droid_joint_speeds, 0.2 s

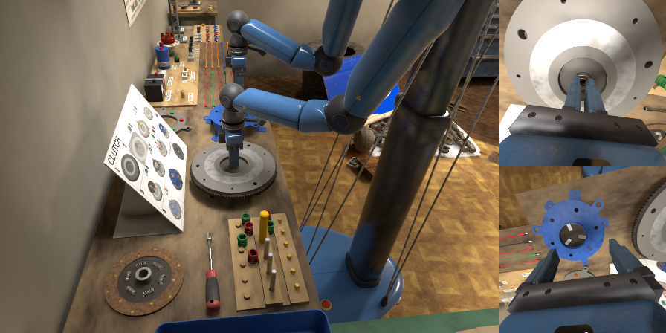R joints 22 -1 114 0 -113 -22, 394 -342 200, 0 0 -100, 0 100 0, 94. L joints -36 13 76 0 -89 38, 433 -41 86, 0 0 -100, -3 100 0, 13. Torso joints 832. Base. Camera 478 809 742, -9 -78 -63, -99 10 1

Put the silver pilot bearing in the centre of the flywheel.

[0.00, 0.00, 0.00, 0.00, 0.00, 0.00, 0.00, 0.00, 0.01, -0.07, 0.00, 0.06, 0.00, 0.86, 0.000, 0.000, 0.000, 0.00]
